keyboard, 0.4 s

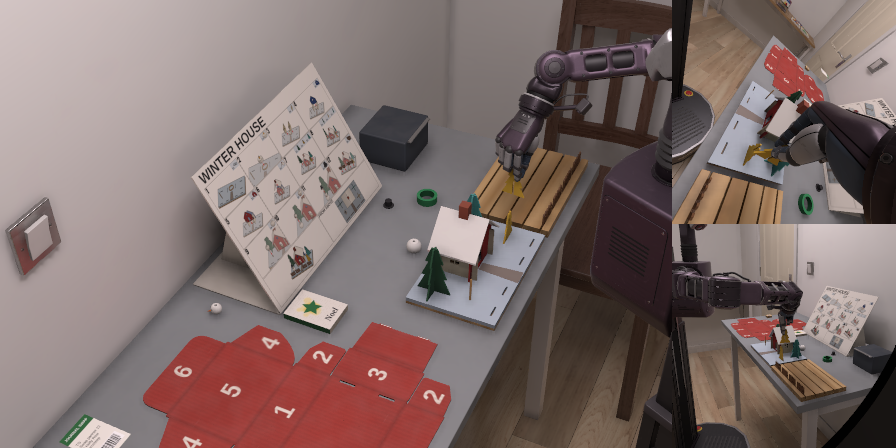R 286 1093 1471, -4 100 -3, -67 -5 -74, 0, tips 13 32 105, 14 44 106, 5 37 60, -8 35 52, -18 33 48. Base. Camera 1242, -3 63 78, 100 5 0

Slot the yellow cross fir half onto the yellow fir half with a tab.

> a7 f9 s21 q5
